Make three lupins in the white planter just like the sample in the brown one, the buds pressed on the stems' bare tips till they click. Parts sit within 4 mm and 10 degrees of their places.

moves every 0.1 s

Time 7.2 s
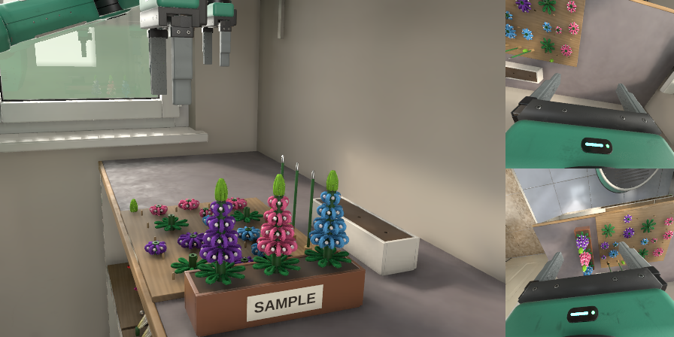C514 R474517398500600500460500592110e432482317 L478510528500600500460500592110e402469580

R498499501 L498499501
B495500500
B483500500
R497498499 B472500500
L494496498 B469500500
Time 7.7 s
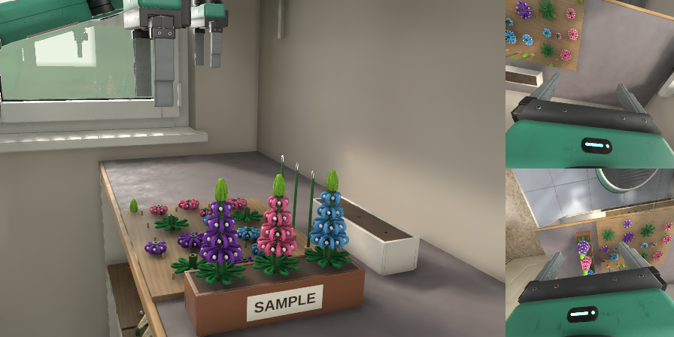C514 R467517395499600500460500592110e427482315 L471510526500600500460500592110e397469578

B478500500
hold
hold
hold
hold
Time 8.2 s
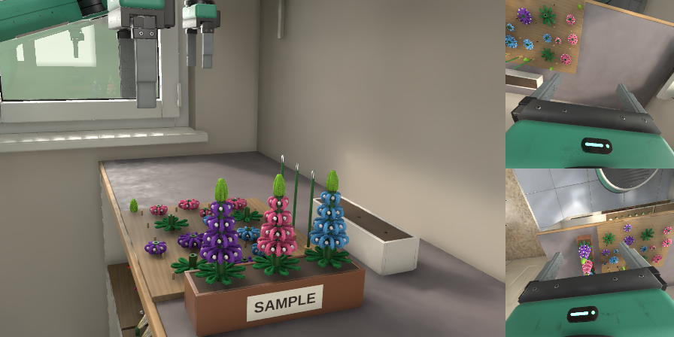C514 R465517394499600500460500592110e422481313 L469511525499600500460500592110e392470575

R493496499
hold
hold
hold
hold
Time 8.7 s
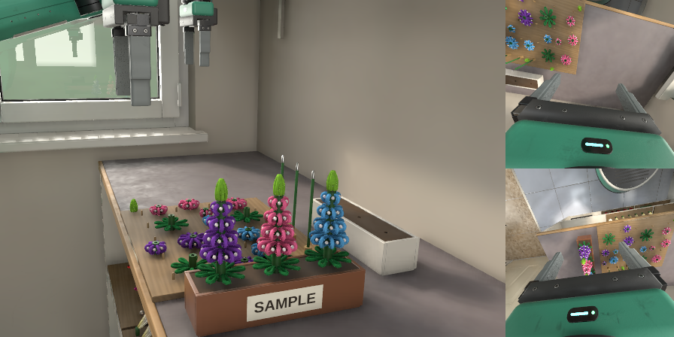C514 R463517394499600500460500592110e422482313 L468510524500600500460500592110e392469576

hold
R501500503500506500460 L497492500
R506502508500513501460e510495507 L498484501
R513506515500524502460e515487512 L499472501
R518509521501533502460 L499462501
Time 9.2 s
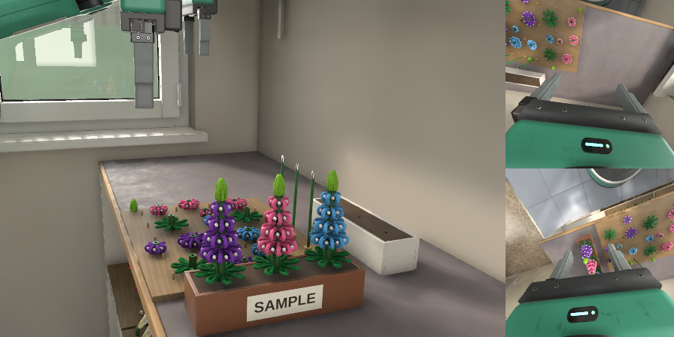C514 R467519398497600500484499599058e425479315 L468502524500600500460500592110e392467575

R521509523501539502462e521484519 L499455500
R521509524501541503500e523488521 L498456500e498475486
R522510524501541503500e522487522 L498467500e496474487
R522510524501542502500e522490522 L498479500e497482490
R522510525501542502500e522496521 L498490501
